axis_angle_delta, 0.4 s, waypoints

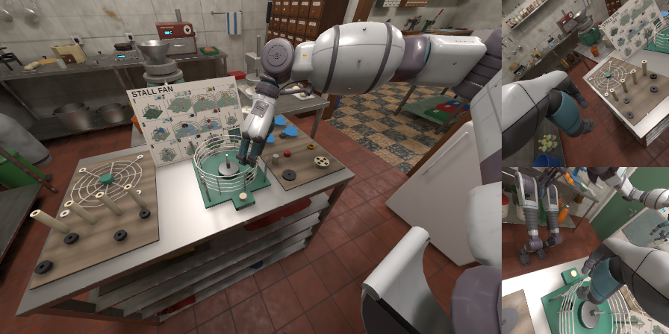R 542 -265 162, 9 6 -99, -49 87 1, 34, tips 22 31 153, 29 85 155, 6 85 155. L 620 438 284, 1 -1 -100, -93 38 -1, 18, tips 21 -31 153, 23 -84 155, 9 -54 93. Base. Head -33 45. Camera 226 -45 496, 60 -39 -70, -54 -84 0

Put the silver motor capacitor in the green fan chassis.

right position: 5.2 -9.6 1.2; rotation: 0.13 -0.18 0.98 19.7; gripper: 3.5; thumb: 0.0 0.0 0.0; middle: 0.0 0.0 0.0
left position: 0.0 0.0 0.0; gripper: 1.8; thumb: 0.0 0.0 0.0; index: 0.0 0.0 0.0; middle: 0.0 0.0 0.0
base: 0.0 0.0 0.0
